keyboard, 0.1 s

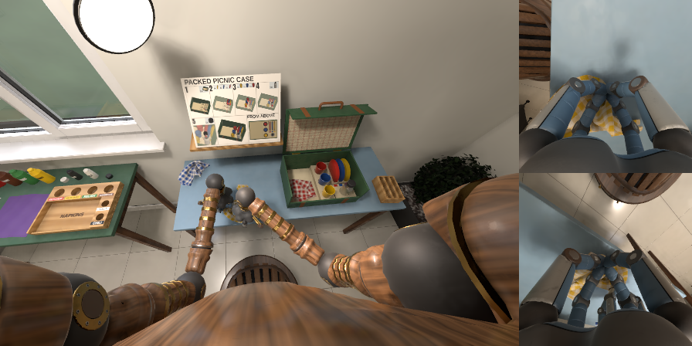R -75 935 309, -6 100 3, -100 -6 6, 4, tips 0 -13 174, 9 -3 171, -3 10 172, -11 0 173. L -205 979 396, 0 100 1, -94 0 34, 2, tips 0 12 174, 8 1 171, 1 -10 172, -13 1 174. Base. Camera 1006, 0 84 54, 100 0 0

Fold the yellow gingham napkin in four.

R> x4 L> r6 x2
